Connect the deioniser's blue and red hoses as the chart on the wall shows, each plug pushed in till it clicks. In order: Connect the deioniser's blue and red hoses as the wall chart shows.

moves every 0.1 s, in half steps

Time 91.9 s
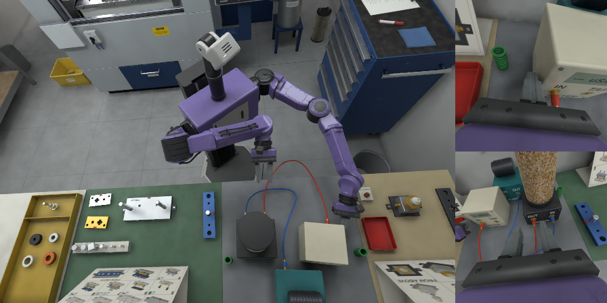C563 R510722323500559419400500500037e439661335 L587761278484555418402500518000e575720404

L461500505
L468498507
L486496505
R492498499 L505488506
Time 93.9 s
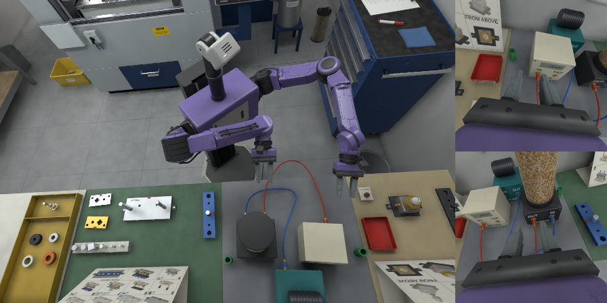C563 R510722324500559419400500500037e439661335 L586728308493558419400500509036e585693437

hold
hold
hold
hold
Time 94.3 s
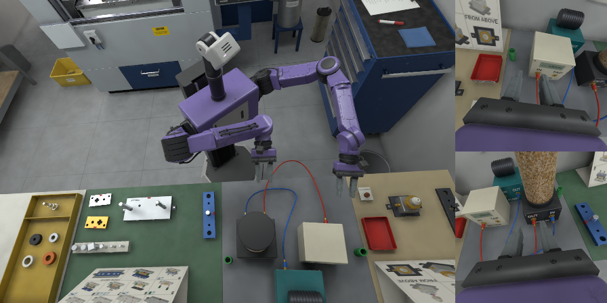C563 R510722324500559419400500500037e439661335 L586728308493558419400500509036e585693437

hold
hold
hold
hold
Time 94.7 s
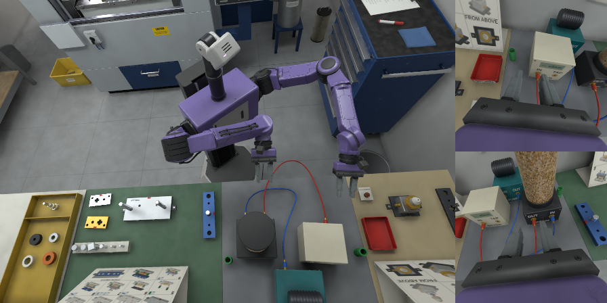C563 R510722324500559419400500500037e439661335 L586728308493558419400500509036e585693437

done
